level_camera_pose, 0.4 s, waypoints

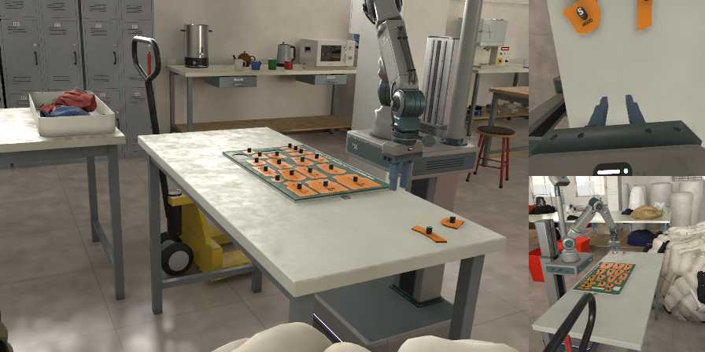R 382 438 1365, 0 100 1, -83 0 -56, 32. Base. Camera 1329, 1 30 95, 100 -4 0
R595609591500600501417500444032 B500500500

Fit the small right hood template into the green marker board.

R625614567499600501416499447032
